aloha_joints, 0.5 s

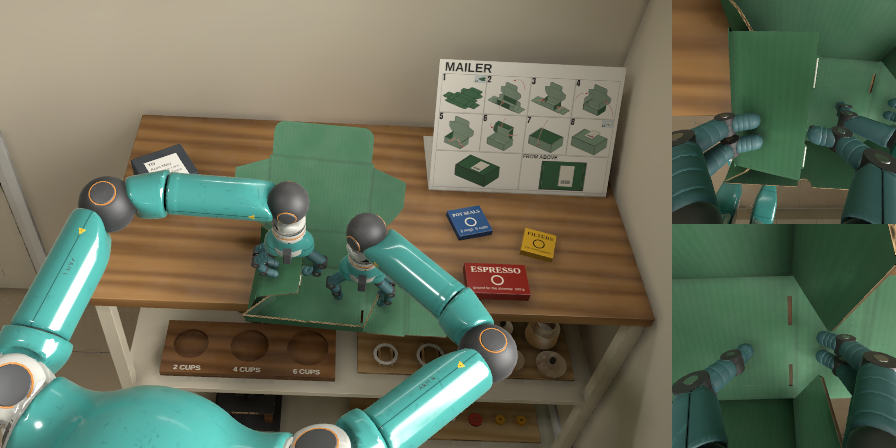R joints 107 70 -64 103 -94 88 -42, 566 -202 19, 15 1 -99, 17 -99 1, 69, tips 0 -43 145, 12 43 145, -12 43 145. L joints 139 32 -85 81 -80 87 -2, 531 -64 91, 14 3 -99, 17 -99 0, 45, tips 0 32 129, 12 -31 131, -12 -29 129. Torso joints 301. Base. Camera -344 -314 1234, 66 12 -74, 23 -97 4
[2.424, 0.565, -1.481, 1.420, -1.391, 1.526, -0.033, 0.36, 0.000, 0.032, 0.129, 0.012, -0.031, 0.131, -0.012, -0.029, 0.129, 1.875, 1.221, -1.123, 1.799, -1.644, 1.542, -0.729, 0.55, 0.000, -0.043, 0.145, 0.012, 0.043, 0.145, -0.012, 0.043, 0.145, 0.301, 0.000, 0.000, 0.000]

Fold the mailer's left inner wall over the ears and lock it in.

[2.430, 0.723, -1.433, 1.559, -1.370, 1.518, -0.037, 0.36, 0.000, 0.032, 0.129, 0.012, -0.031, 0.130, -0.012, -0.031, 0.132, 1.850, 1.225, -1.124, 1.797, -1.640, 1.508, -0.738, 0.52, 0.000, -0.043, 0.144, 0.012, 0.042, 0.145, -0.012, 0.034, 0.146, 0.301, 0.000, 0.000, 0.000]
